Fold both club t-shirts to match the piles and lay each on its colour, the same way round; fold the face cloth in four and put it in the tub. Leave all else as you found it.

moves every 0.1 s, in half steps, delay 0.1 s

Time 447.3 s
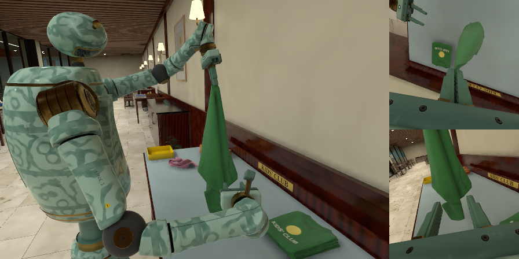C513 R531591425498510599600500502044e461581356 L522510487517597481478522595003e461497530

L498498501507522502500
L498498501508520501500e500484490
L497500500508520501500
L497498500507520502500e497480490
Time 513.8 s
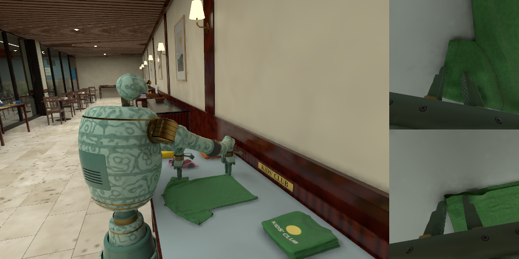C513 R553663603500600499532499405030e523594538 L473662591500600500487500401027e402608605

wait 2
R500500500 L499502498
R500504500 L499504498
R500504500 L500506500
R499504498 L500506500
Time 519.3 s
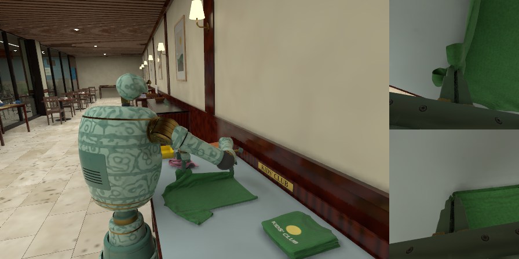C513 R557653589522594525537516408004e534599504 L482637563495599516531517406003e425588597

L501500494500498500500
hold
R500498500
hold
L500498500
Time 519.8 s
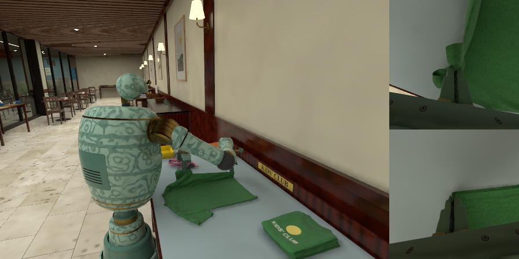C513 R557653589522594526537516408004e535599503 L482637562495599516532517407003e426587595

R499500498502500499500
hold
hold
R500498500
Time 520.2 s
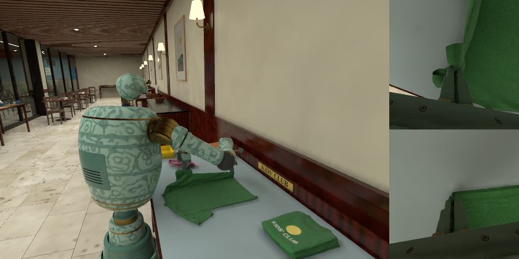C513 R557653589523594526537517409004e535599502 L482637562495599516532517407003e426587595

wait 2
R498500501 L498500501
R496500505 L496500505 B499499499
R496498511 L495500509 B498497498
R494498515500498500500 L493498510501498502500 B496496498
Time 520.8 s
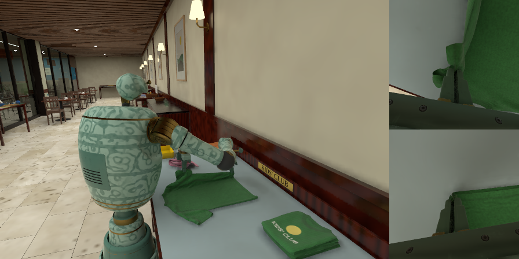C513 R557653589523594526537517408004e535599503 L482637562495599516532517407003e426587596

R492500519 L493498513 B495495497
R487498523 L490498520500498500500 B494493496
R485498529500498500500 L488498524 B494492495
R486498534 L488500527500498500500 B493491495
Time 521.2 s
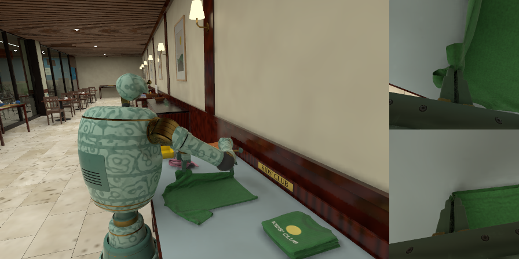C513 R557653589523594526537517409004e534600503 L482637562494599516532517407003e426587595

R484498535500498500500 L485500529500496500500 B492491494
R482498539502496499500 L484498532 B491490493
R481500540 L483498533500498500500e480506523 B490489493
R480498543500496500500 L482500536501496502500 B490488493
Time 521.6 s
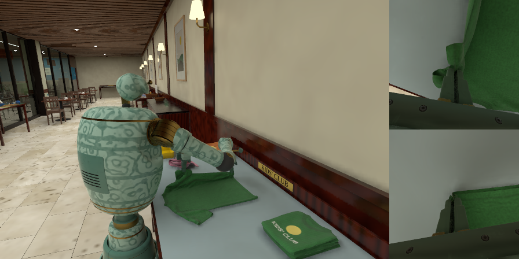C513 R557653589523594526537517409004e534600503 L482636562495599516532517407003e425587595

R480498546 L482500536 B490487493
R479498549500498500500 L482498539500496500500 B489487492
R478498547502498499500 L482498539 B489487492
R477496548502496499500 L479500539500496500500 B489487492
